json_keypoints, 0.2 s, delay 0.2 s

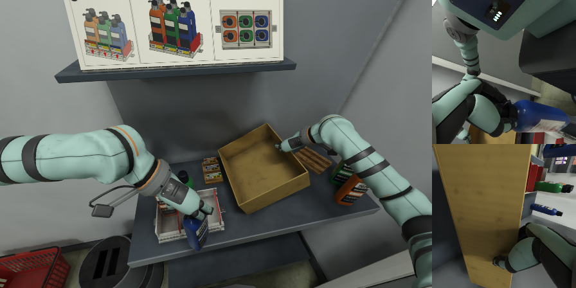R 537 -372 1003, 76 -21 -62, -5 92 -38, 0, tips 13 31 105, 19 42 104, 3 43 105. L 292 -6 1084, 20 -15 -97, 54 84 -2, 23, tips 12 -21 104, 16 -57 105, 3 -57 105. Base. Head -11 38. Camera 115 -18 1436, 73 -15 -67, -19 -98 1
{"right": {"points": [446.6, -346.8, 1077.0, 537.9, -381.5, 1006.5, 536.9, -363.0, 998.9], "thumb": [12.7, 31.5, 104.6], "index": [19.1, 41.9, 104.1], "middle": [3.0, 43.4, 104.8]}, "left": {"points": [267.5, 12.0, 1200.1, 303.4, 11.9, 1083.6, 280.2, -24.1, 1084.4], "thumb": [12.0, -21.4, 104.1], "index": [16.4, -56.6, 105.3], "middle": [2.7, -56.9, 104.7]}, "base": [0.0, 0.0, 0.000], "head": [-0.196, 0.660]}

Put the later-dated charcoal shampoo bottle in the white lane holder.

{"right": {"points": [448.2, -382.9, 1041.5, 539.5, -408.0, 967.1, 538.4, -388.7, 961.9], "thumb": [16.2, 54.6, 94.5], "index": [16.0, 29.5, 97.5], "middle": [4.2, 33.6, 98.9]}, "left": {"points": [267.1, 12.4, 1201.2, 299.0, 5.6, 1084.9, 284.2, -17.4, 1085.4], "thumb": [15.7, -59.4, 85.1], "index": [16.5, -29.3, 93.4], "middle": [3.8, -42.5, 98.1]}, "base": [0.1, 0.0, 0.000]}
